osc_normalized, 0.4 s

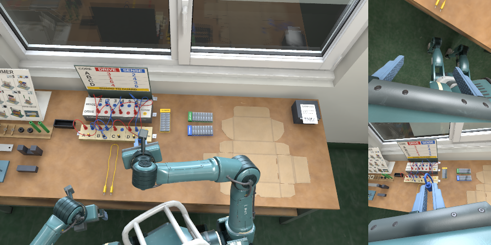R 401 37 1307, 75 2 -67, 3 -100 1, 13. L 226 271 1116, 0 0 -100, 0 -100 0, 110. Base. Camera 9 -16 2196, 44 -10 -89, -21 -98 1

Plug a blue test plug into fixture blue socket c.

[0.000, 0.000, 0.000, 0.000, 0.000, 0.000, 1.00, 0.000, 0.000, 0.000, 0.000, 0.000, 0.000, -1.00, 0.117, 0.409, 0.043]
